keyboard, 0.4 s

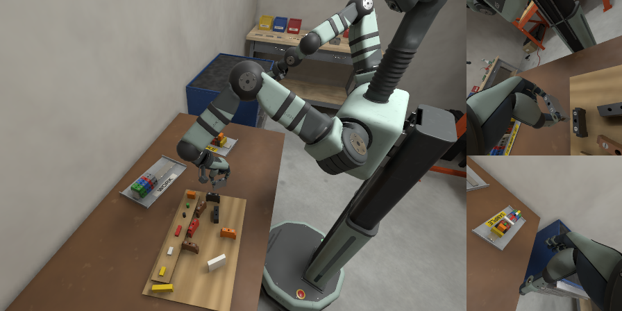R 151 440 888, 0 100 0, -82 0 58, 81, tips 13 -10 103, 18 89 104, 3 89 105, -11 90 102. L -18 604 524, 0 100 0, -85 0 -52, 24, tips 13 -14 105, 12 -63 105, 5 -37 55, -9 -34 49. Base. Camera 718, 3 68 74, 100 -5 0

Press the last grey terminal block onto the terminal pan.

L> a37 r1 w12 q17 x15 middle 0 -1 -2 ring 0 -1 -1
